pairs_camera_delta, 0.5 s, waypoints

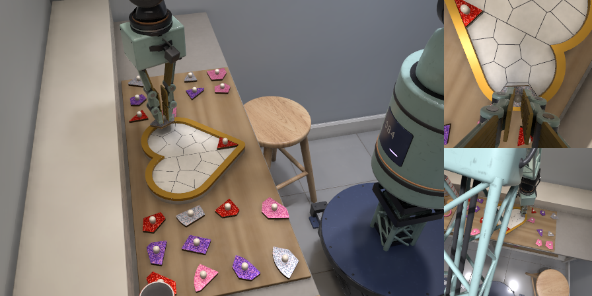R -149 -90 1101, 0 72 70, -86 36 -36, 12. Base. Camera 783, -1 -72 -70

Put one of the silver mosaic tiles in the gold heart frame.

position x=+0 y=+10 z=+10 rotation rx=-0.1 ry=+0.1 rz=+0.1 grip=-12 | base forward=+0 left=+0 turn_left=+0.0
